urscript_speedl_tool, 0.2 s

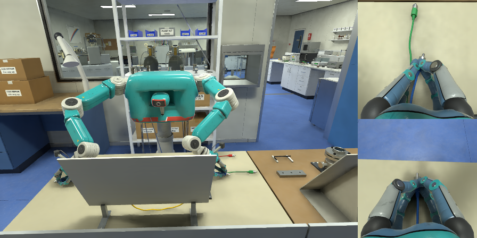R -561 563 726, -74 68 -4, 44 53 73, 4, tips 0 -3 121, 6 0 123, 0 14 121, -14 0 121. L 198 556 757, 71 70 2, 51 -50 -70, 1, tips 0 7 124, 4 0 127, 0 -8 125, -18 0 122. Base. Camera 582, -1 36 93, 100 2 0

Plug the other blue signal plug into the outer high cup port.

speedl(in_tool([0.000, 0.000, 0.000, 0.00, 0.00, 0.00]), a=5) # right
rq_move(255) # right
set_thumb([0.000, 0.000, 0.000]) # right
set_index([0.000, 0.000, 0.000]) # right
set_middle([0.000, 0.000, 0.000]) # right
set_ring([0.000, 0.000, 0.000]) # right
speedl(in_tool([-0.040, 0.044, 0.006, -0.01, -0.13, 0.10]), a=5) # left
rq_move(255) # left
set_thumb([0.000, -0.005, -0.002]) # left
set_index([-0.013, 0.000, -0.010]) # left
set_middle([0.000, 0.011, -0.009]) # left
set_ring([0.010, 0.000, -0.006]) # left
set_base([0.000, 0.000, 0.00])
